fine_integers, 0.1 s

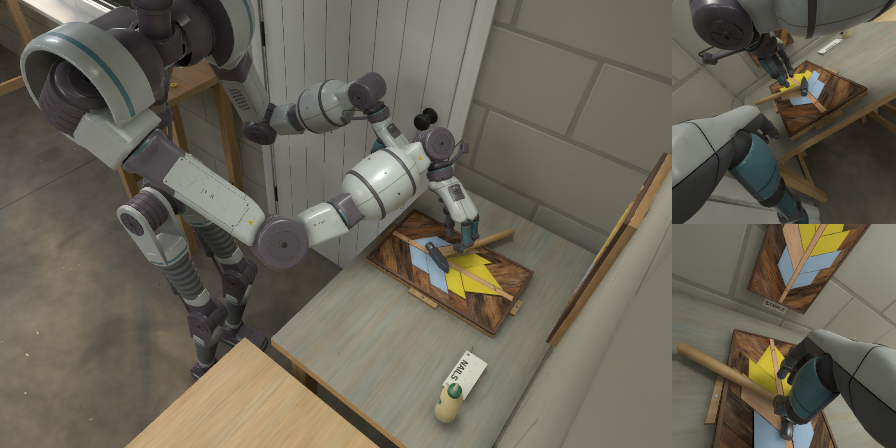R 727 167 951, 8 -4 -100, 76 -64 9, 27, tips 22 35 152, 33 83 153, 9 83 153. L 485 324 949, 0 0 -100, -98 22 0, 85, tips 22 14 152, 22 -130 153, 8 -55 93. Base. Camera 787 -750 1897, -27 63 -73, 90 43 3
72671,16679,95067,27857,12914,929,2736,2207,3504,15176,3279,8256,15345,864,8305,15320,48500,32408,94856,-19594,24485,12,8532,2181,1353,15184,2161,-12968,15272,836,-5471,9263,0,0,0

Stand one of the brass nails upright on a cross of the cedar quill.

73108,16756,94891,27756,12892,561,3976,2162,2777,15308,3330,8816,15457,865,8792,15428,48433,32377,94835,-19595,24494,-2,8482,2155,1363,15178,2155,-12896,15276,837,-5474,9277,-10,-1,1
